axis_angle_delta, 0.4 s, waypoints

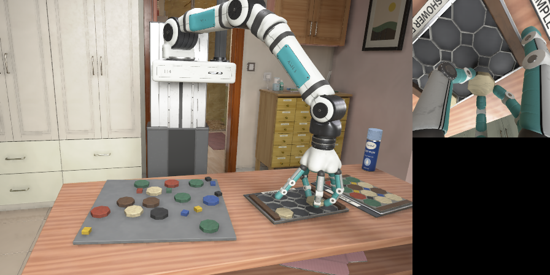R 619 362 43, 0 0 -100, 98 22 0, 42, tips 0 -29 146, 95 -31 142, 17 24 147, -17 24 146, -102 -33 139. Base. Camera 1347 -52 412, -96 13 -26, 13 99 4

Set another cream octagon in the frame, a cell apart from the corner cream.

position: 0.1 0.0 -1.4; rotation: 0.36 0.17 -0.92 0.1; gripper: 2.8; thumb: 0.0 0.4 -0.2; index: 0.0 0.0 0.0; middle: -0.3 -0.4 -0.2; ring: 0.3 -0.4 -0.2; little: -0.2 -0.1 -0.1
base: 0.0 0.0 0.0
